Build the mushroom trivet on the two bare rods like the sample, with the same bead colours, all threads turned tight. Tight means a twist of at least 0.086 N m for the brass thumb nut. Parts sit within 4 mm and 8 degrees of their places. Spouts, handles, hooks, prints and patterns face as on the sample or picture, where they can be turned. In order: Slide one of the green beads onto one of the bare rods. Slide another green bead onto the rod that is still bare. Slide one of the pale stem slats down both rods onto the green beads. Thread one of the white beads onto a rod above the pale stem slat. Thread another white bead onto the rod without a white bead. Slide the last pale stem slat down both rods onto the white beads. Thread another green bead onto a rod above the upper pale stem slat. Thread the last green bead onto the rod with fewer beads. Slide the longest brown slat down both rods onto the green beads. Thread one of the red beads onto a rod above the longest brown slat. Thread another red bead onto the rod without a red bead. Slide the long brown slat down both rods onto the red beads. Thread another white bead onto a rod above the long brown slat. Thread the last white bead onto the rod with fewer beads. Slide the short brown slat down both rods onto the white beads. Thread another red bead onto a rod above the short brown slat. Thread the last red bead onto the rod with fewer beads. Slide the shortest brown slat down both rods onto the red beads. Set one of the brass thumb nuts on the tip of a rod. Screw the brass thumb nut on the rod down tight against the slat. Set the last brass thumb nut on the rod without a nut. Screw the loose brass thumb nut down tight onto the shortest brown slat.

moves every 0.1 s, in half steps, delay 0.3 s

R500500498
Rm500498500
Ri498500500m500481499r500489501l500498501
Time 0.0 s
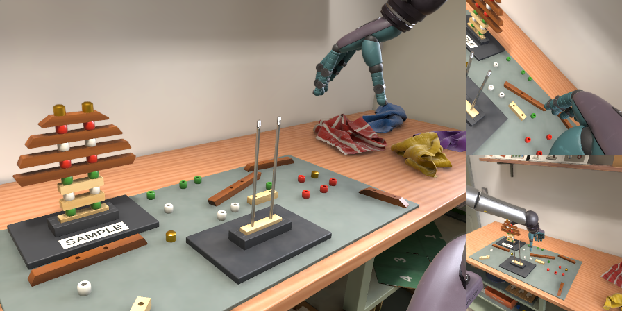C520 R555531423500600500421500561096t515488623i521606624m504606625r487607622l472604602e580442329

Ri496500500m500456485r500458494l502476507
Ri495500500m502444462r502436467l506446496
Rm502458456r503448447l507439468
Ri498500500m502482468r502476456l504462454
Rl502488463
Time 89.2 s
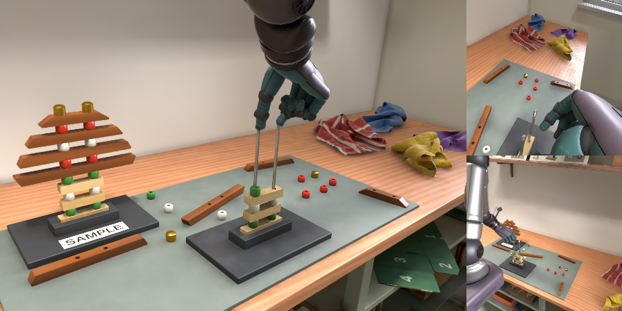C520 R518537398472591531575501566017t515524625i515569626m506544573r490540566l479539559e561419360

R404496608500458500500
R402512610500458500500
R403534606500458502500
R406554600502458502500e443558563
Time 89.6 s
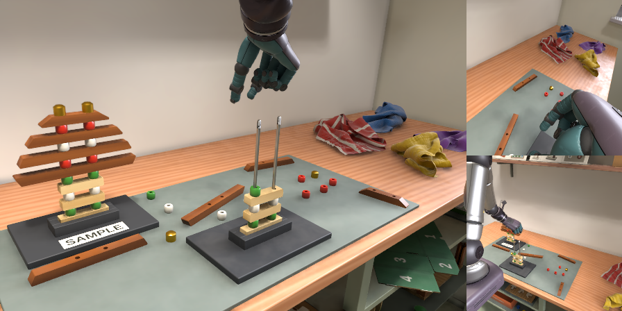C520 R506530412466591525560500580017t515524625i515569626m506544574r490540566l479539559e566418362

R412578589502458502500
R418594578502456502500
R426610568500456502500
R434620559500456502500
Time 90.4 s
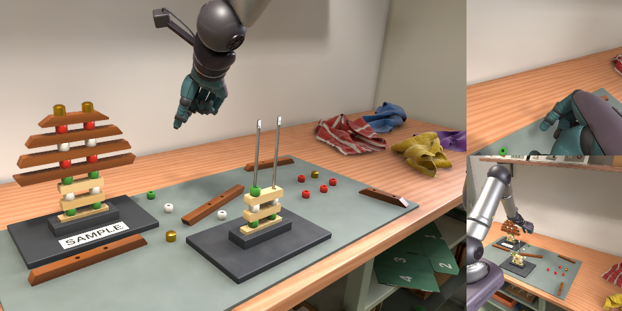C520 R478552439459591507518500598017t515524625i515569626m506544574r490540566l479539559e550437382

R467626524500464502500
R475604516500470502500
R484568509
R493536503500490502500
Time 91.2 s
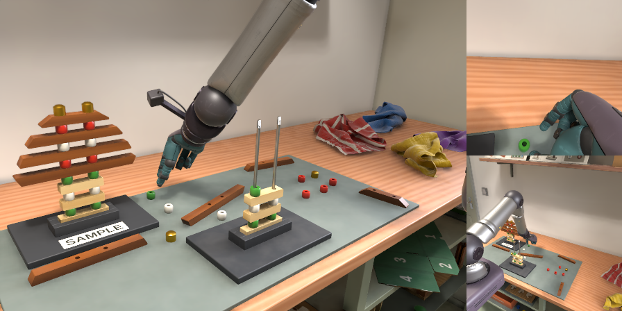C520 R467585446459591493484500599017t515524625i515569626m506544574r490540566l479539559e541467399

R488514498
R478526496
R471538492
R475540493
R485534495
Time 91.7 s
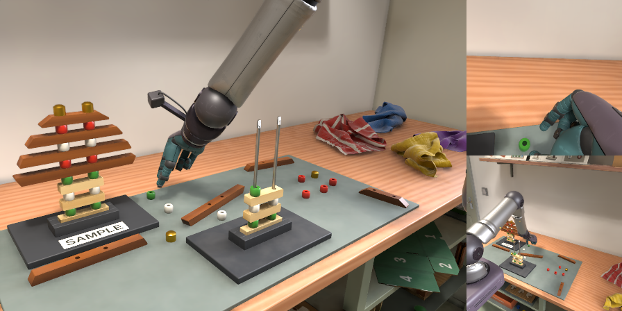C520 R466585446458591493484500599017t515524625i515569626m506544574r490540566l479539559e541468399

R494526497
R500516500
hold
hold
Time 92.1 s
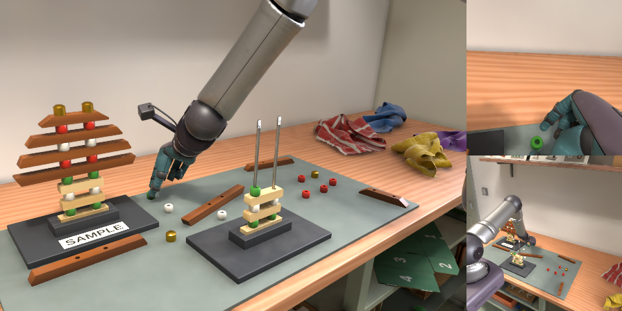C520 R462592445459591493484501599017t515524625i515569626m506544574r490540566l479539559e537475398

hold
hold
Rt500506500i500493500
hold
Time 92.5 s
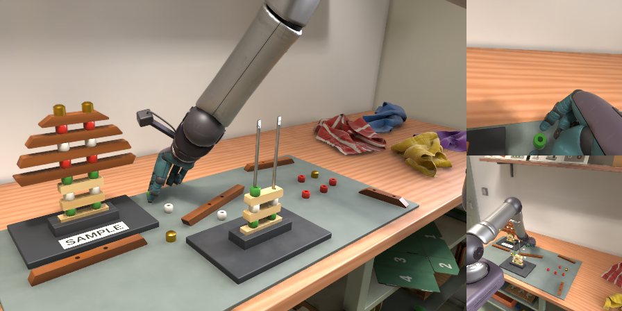C520 R461594445458591493484500599017t515524625i515569626m506544574r490540566l479539559e536477398

Ri500493500
Rt500505500i501492500
Rt500504500i501493500
Rt500503500
Rt500505498i500494497m500500499
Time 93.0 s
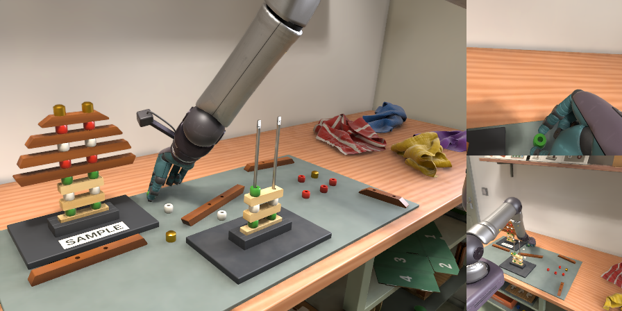C520 R461594445458591493484500599008t515530625i515562626m506544574r490540566l479539559e536477398

Rt500509497i501490496m500500497r500500497l500501498
Rt501512496i502489495l501500497
Ri502489497m500500497l501501497
R506492499m500500497r500500497l501501498
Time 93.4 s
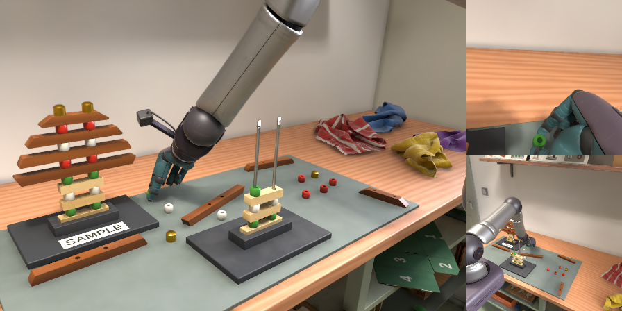C520 R461594445458591493484500599006t515530625i516559626m506544574r490540566l479539559e536477398

R509480496502502500500m500500497l500500498
R518460491502500500500t501510497m500500497r499500497l500500498
R528440483502496500500
R546422474500492500500m500500497r500500497l500501498
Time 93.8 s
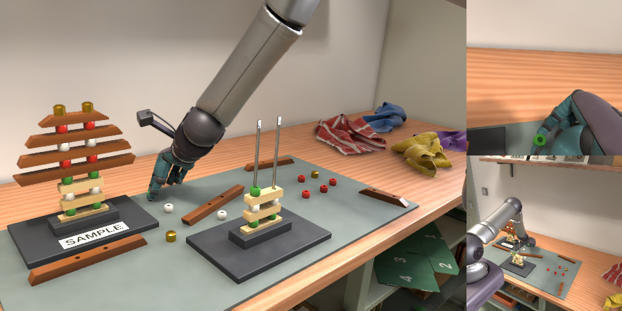C520 R462594445458591493484500599005t515532624i516559626m506544570r491540562l479540556e537477398

R562406463500488500500
R576398455500484502500
R585394451500482502500m500500497r500501498l500501498
R589396448500480500500
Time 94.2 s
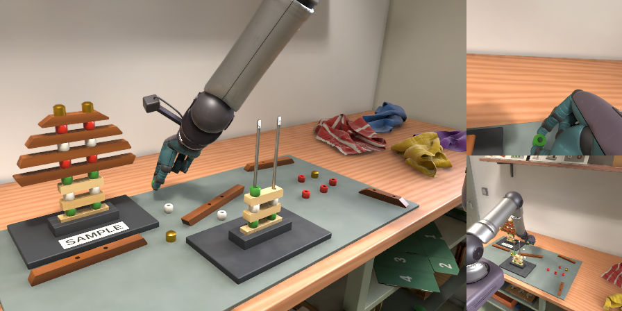C520 R466584443459591493482500598005t515531624i516559626m506544567r490540559l479540553e540468399

R590396446498480500500
R590398446498480500500m500501499r499501499
R592398446498480500500
R591398448500480500500
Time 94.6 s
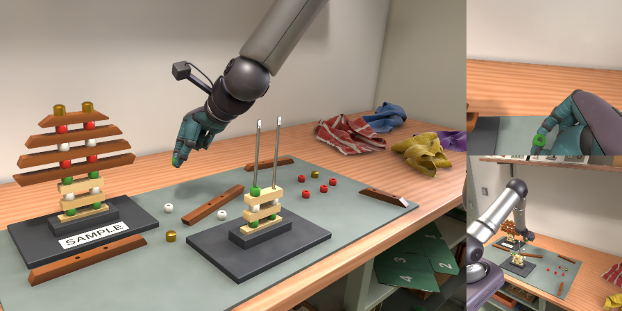C520 R479568435459591489473499596005t515531624i516559626m506544564r490541557l478542551e554451401

R591398448500480500500r500502499
R593400448500480500500
R597406447498480500500
R604418444498480500500
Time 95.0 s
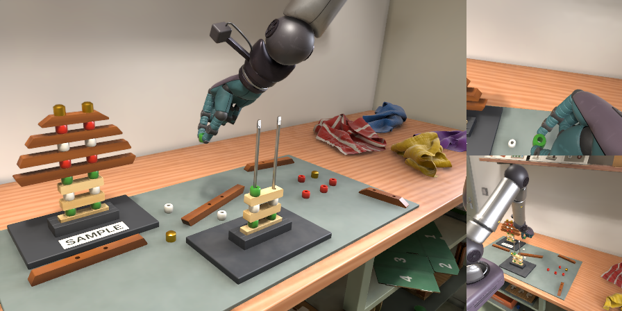C520 R493552427460591485463499593006t515531624i516559626m506545563r490542556l478542551e571435397

R611434439498482500500
R609456441500484500500
R599478449
R572492463
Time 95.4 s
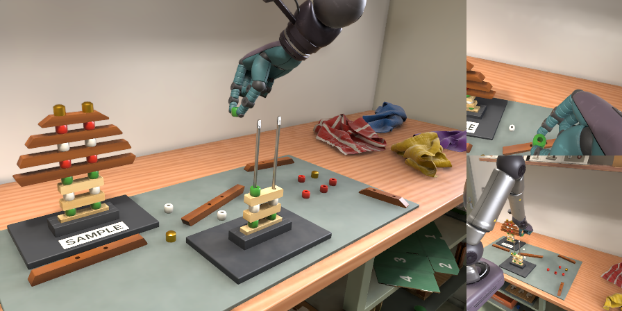C520 R508537418462590481454499589006t515531624i516559626m506545563r490543556l478542551e590423388

R543498478498496500500
hold
hold
R502500498
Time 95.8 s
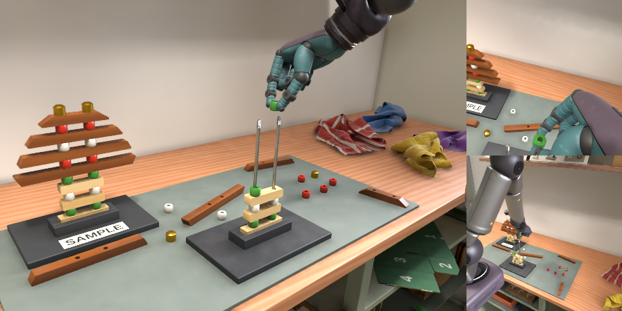C520 R522534410463591479449499586006t515531624i516559626m506545563r490543556l478542551e607419381

Rt502510498i501489496
hold
R500504500
R500508500
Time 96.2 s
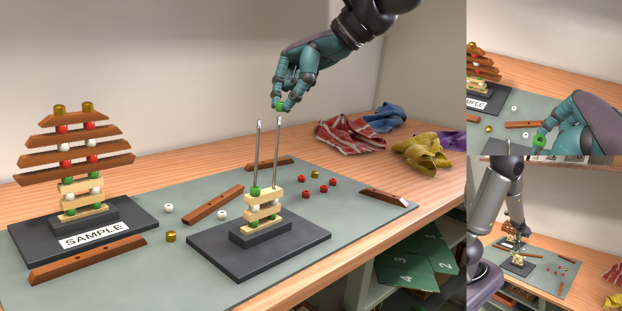C520 R524534410464590478448500585006t515531624i516559626m506545563r490543556l478542551e610419381

R498512500
R500514500
R500514500
R500512498
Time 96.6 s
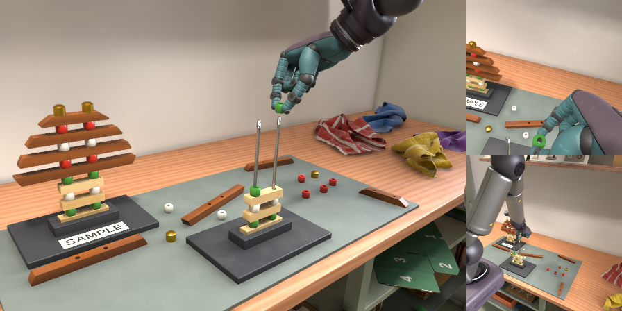C520 R523534410464590478448500585006t516530625i516558626m506545563r490543556l478542551e610419381

R500512498
R502510498
hold
hold
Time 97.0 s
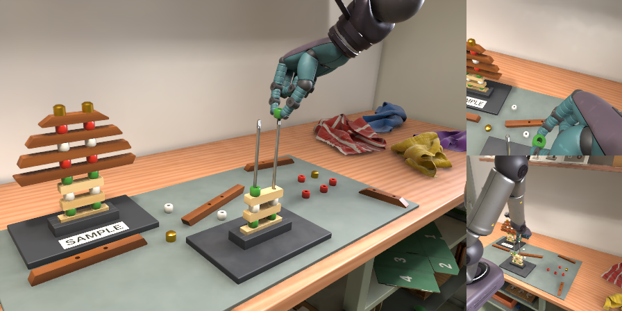C520 R523537410464590478448500585006t516530625i516558626m506545563r490543556l478542551e609420384

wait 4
R501498496
hold
hold
hold
R500520498e497516526
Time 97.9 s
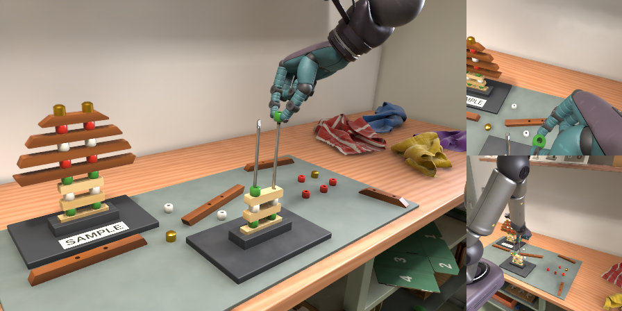C520 R523538410464590478448500585006t516530625i516558626m506545563r490543556l478542551e609421386

R500546498e492534553
R502576500e486560585
R502598500e483582603
R502610498e479600610
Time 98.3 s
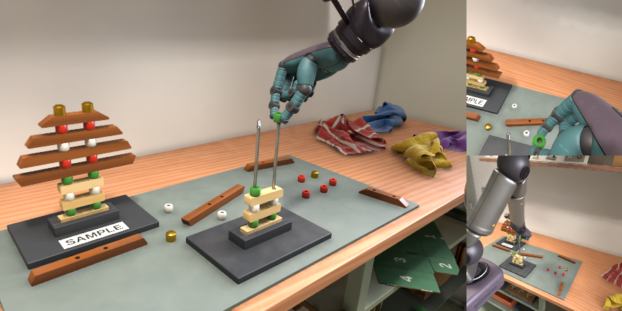C520 R523539409464591478448500585006t516530625i516558626m506545563r490543556l478542551e608421386

R502614498e480608606
R503602496e481602588
R503584496e485586566
R503558496t500511497e490562543
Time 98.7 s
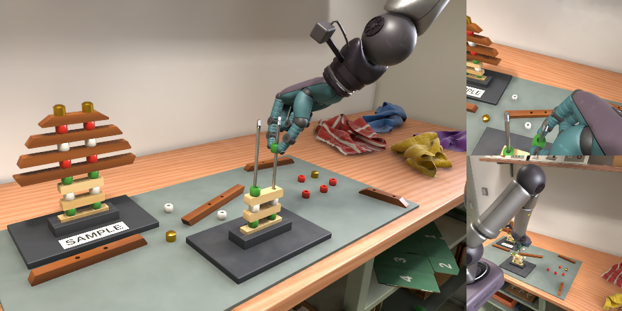C520 R523554410463590478448500585006t516530625i516558626m506545563r490543556l478542551e606433401

R501538496e493542527
R500520498e495524515
Re497512507
hold
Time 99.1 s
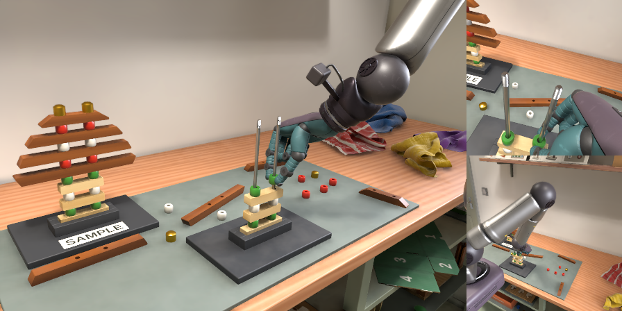C520 R523567410463590478448500585006t516530625i516558626m506545563r490543556l478542551e604447413

hold
hold
R502498500t501506499i501495499
R504498501t499500500i500499500
Rt500498500i500502500
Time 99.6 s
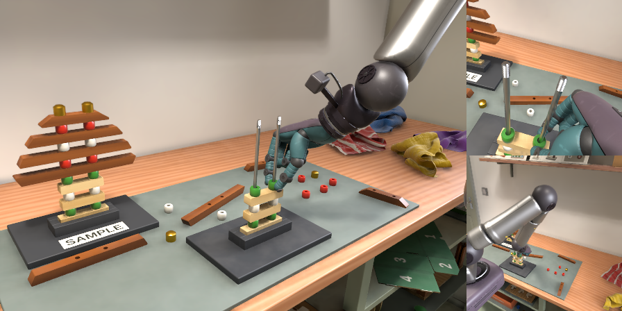C520 R523569409464590478448500585006t515531625i516558626m506545563r490543556l478542551e604450415

R506496501t500496500i499504500
R508496501t500492499i499511499m500500502r500499502l500499501
R511494506m500499506r500496504l500499503
R518490514t500498500i500506500m500499504r500499505l500499503
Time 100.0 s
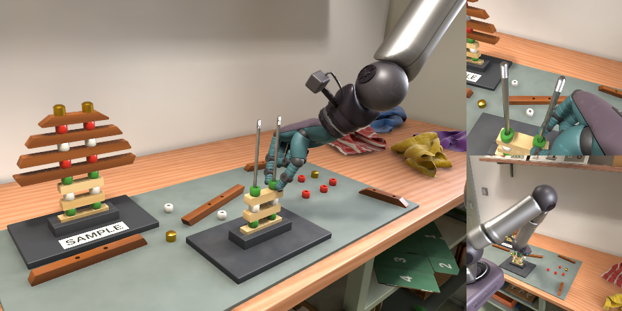C520 R523569410464590478448500585008t515529625i516559626m506545563r490543556l478542551e604450415

R523486527500498500500i500501500m500499507r500499503l501499505
R522488543500494502500r500501505l500500503
R515492560497486506500m500500505l500500503
R491506580494478509500t500501500l500500502
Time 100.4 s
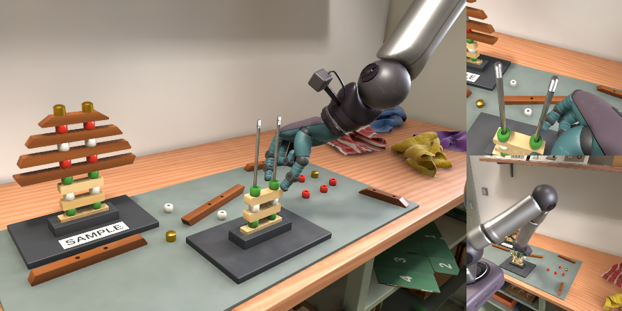C520 R525568411464590478448500585020t515522624i515570625m507544568r490541559l478541554e606449414

R465522597492470513500m500500502r500500502
R441540607489464514500
R424554610487460514500r500499501l501500501
R415566606487458514500r500499501
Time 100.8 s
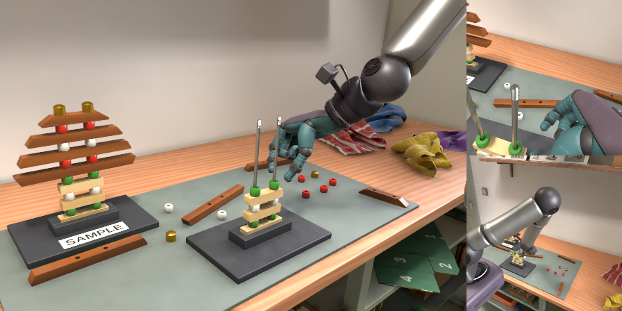C520 R527567419463589474443500582017t515524625i515569626m507544573r490541564l478540557e615451414

R412574599488460512500l500499501
R422570581488468510500l500499501
R436560561490476508500
R460538537
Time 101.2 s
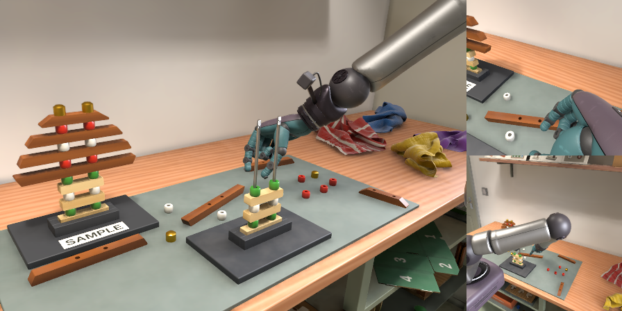C520 R516574436464584461427500568017t515525625i515569626m507544574r490541566l479540559e622476422

hold
hold
R498500500
hold
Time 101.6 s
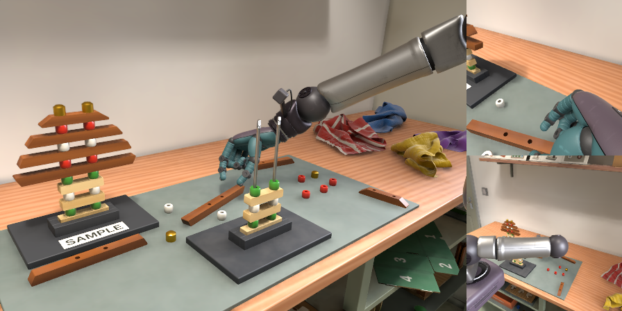C520 R504584447467580450417500556017t515525625i515569626m507544574r490540566l478539560e615501426

hold
R487512483
R476526467500498500500
R469538458
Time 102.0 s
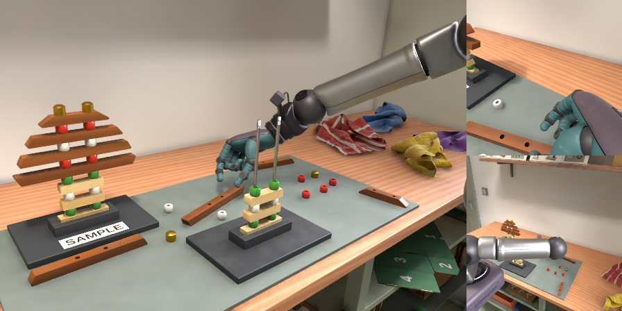C520 R504585447467580450417500555017t515525625i515569626m507544574r490540566l478539560e614502426

R473540460
R484534475
R493526484
R499516494
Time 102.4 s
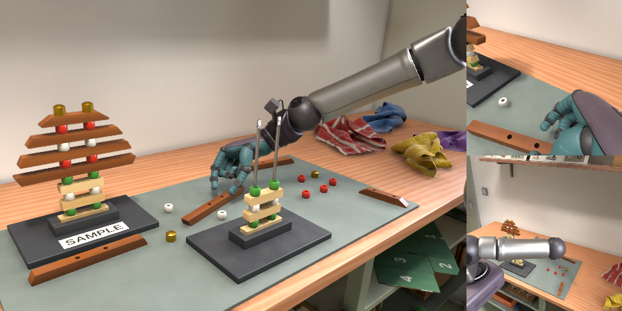C520 R500589443467580450416500555017t515525625i515569626m507544574r490540566l478539560e612504426

hold
hold
hold
hold
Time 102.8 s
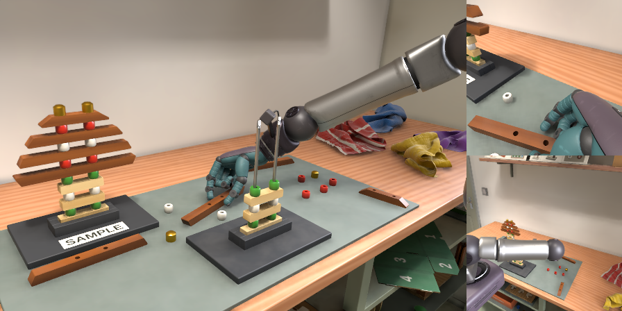C520 R499593441467580450416500555017t515525625i515569626m507544574r490540566l478539560e610507426

Rt500506500i500494500
hold
Rt500506500i500494500
Rt500505500i501494500
Rt500505500i501494500
Rt500502499i500498499
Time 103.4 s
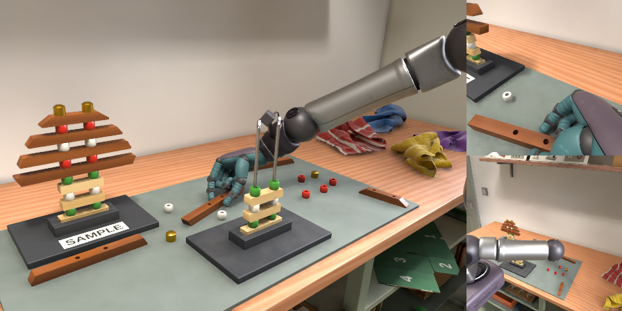C520 R499594441467580450416500555011t515528625i515565626m507544574r490540566l478539560e610508426

R500498498t500509497i501492497m500500499r500500499l500500499
Rt501516494i502485494m500500497r500500497l501500497
Rt502519493i503482493
Rt502518494m500500497r500500497l501501497
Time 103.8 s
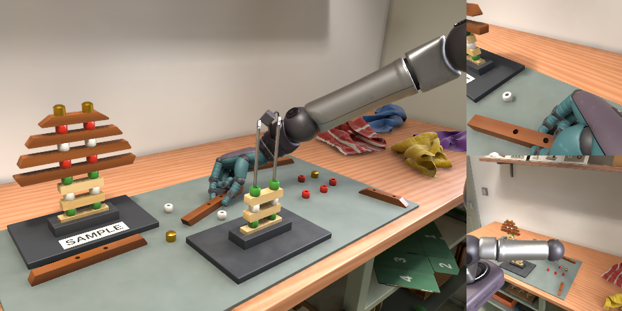C520 R499594441467580450416500555007t515531625i515562626m507544574r490540566l478539560e610508426

R500492498i503482493m500500497r500500497l501501497
R502480498m500500497
R505460495500502500500t502518494i503482494m500500497r500500497l500500498
R508436491500506500500
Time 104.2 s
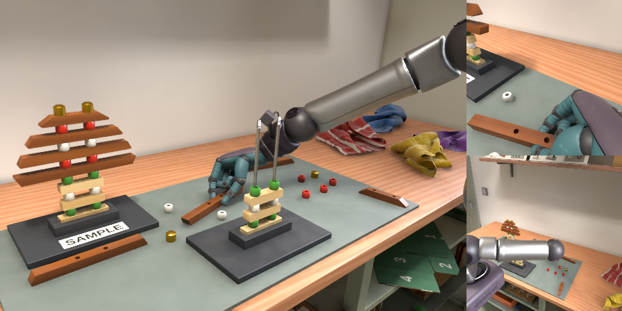C520 R499594441467580450416500555005t515533624i515561625m507544571r490540563l479539557e610508426

R511412484500510500500m500500497r500501497l500500498
R513392476500514500500
R516380466500514500500m500500497r500501498l500501498
R518374459500516500500
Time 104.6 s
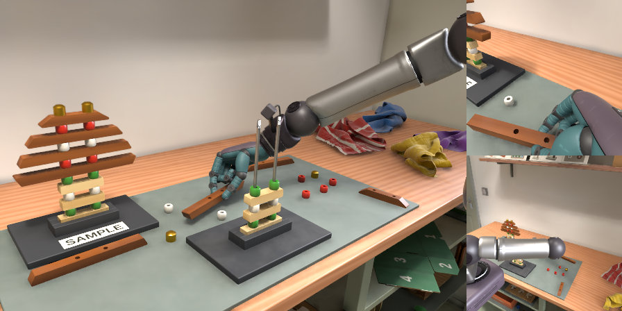C520 R499589441467580450417500555005t515532624i515561625m507544568r490540560l479540554e611503426

R521374453500516500500m500501498r499501499
R524376450500516500500
R531378445500516500500
R537382442500514500500m500500499r500501499l500501499
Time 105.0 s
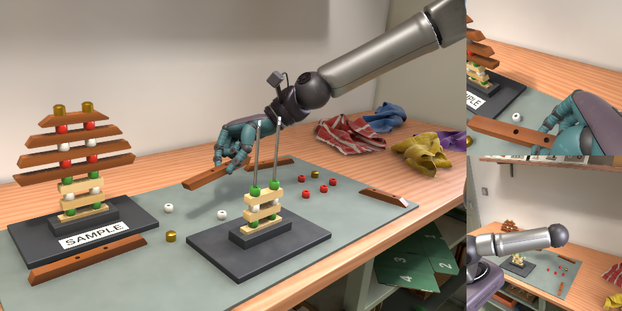C520 R501571437463580453421500562005t515532624i515561625m507544564r490541557l479541552e615484425

R544386437500516500500
R549392434498516500500
R556406427498516500500
R564426420498514500500
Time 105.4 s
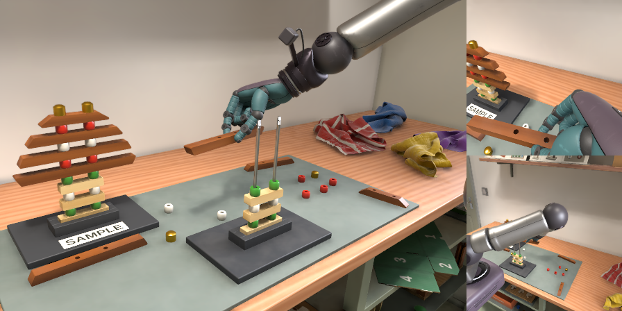C520 R505552429459580457427500569005t515532624i515561625m507545563r490542557l478541551e619461418

R566452419500512500500
R561478426500510500500
R545494443
hold
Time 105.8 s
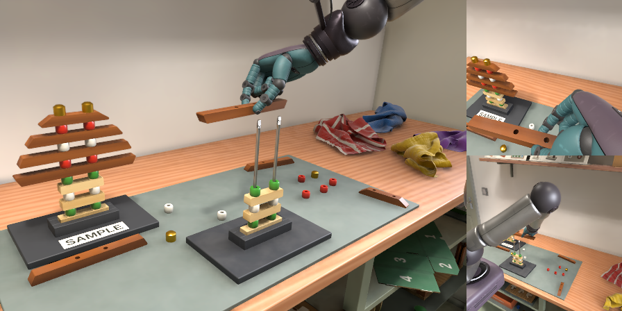C520 R513536418455580460434500575005t515532624i515561625m507545563r490542556l478542551e625442405

hold
hold
hold
hold
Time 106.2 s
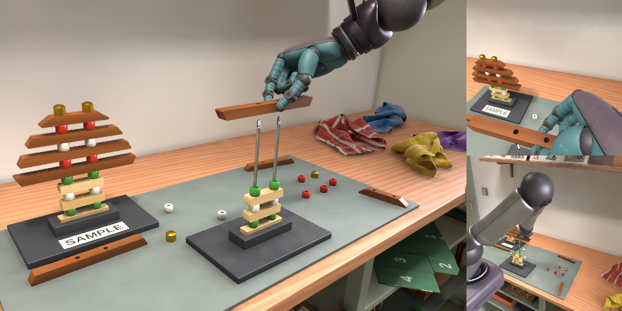C520 R521534409453580463437500578005t515532624i515561625m507545563r490542556l478542551e630436397

R503502496500502500500
R503508496
R503512494500504500500
R501514494
R501514496
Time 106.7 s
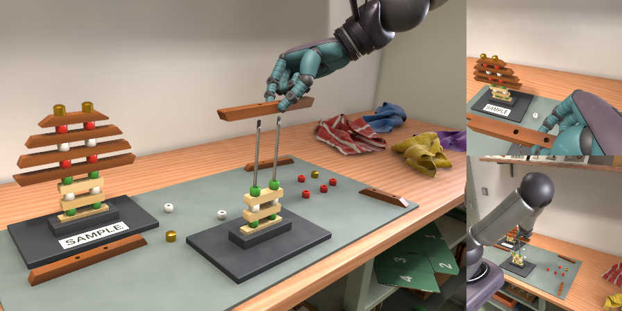C520 R522534408453580462437500578005t515532624i515561625m507545563r490542556l478542551e631436397

R501514496
R502512498
R502508498
hold
